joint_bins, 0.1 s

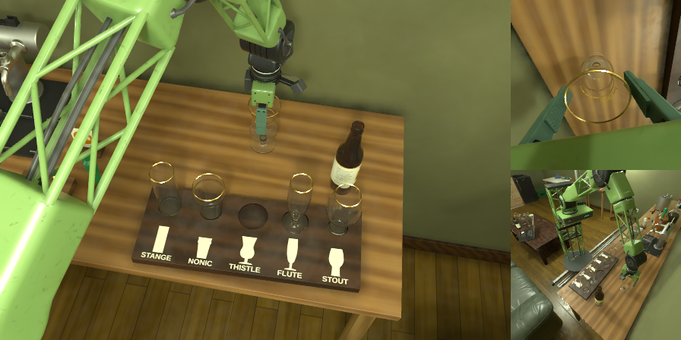R joints -1 60 88 0 32 71, 960 17 116, -1 0 -100, -94 -34 1, 92. Torso joints 816. Camera 247 -319 1049, 50 25 -83, 46 -89 1

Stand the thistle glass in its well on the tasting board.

128 128 128 128 128 128 225 128
